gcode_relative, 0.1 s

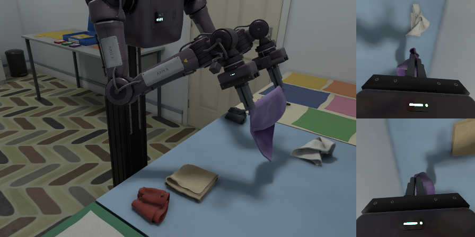R 545 -103 1076, 50 0 -86, -86 0 -50, 4. L 546 142 1075, 50 0 -87, 87 0 50, 5. Base. Camera 852 -871 1425, -54 72 -45, 80 61 2

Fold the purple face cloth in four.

T1 G91 G1 X4.5 Y0.1 Z-15.7 A-0.1 B0.6 C0.1 S0.0
T2 G91 G1 X4.5 Y0.5 Z-15.9 A0.0 B0.3 C-0.1 S0.0
